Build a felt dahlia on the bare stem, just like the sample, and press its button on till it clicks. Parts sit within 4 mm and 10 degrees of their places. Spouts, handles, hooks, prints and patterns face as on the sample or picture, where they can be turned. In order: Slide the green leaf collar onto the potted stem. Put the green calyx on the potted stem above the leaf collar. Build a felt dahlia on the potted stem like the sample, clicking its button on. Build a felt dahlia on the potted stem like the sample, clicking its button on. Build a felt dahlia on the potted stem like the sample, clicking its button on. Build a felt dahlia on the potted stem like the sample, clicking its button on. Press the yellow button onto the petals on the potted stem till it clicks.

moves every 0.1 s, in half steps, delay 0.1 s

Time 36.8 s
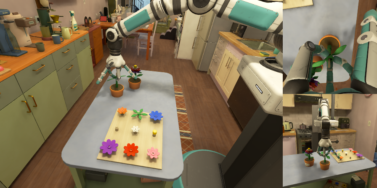C535 R469613442500600500462500593017t500483632i610464632m510513633r491513632l392465633e552507410

hold
hold
Rl496499497
R496506502t500499500i501500499m500501500r499501500
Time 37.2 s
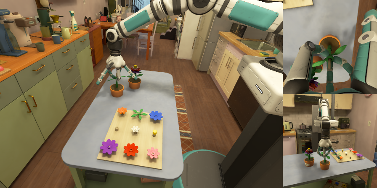C535 R469613442500600500462500593017t500483632i611464631m510513633r491513632l392465633e552507410

Ri502499498m501502500r499502500
Rt500498500r498503500l497499497
Rr499502500
hold
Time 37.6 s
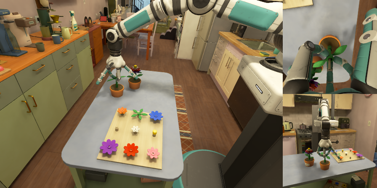C535 R469613442500600500462500593021t500482632i612463630m510515633r489515632l388464630e552507410

R496504502
hold
R497506503
hold
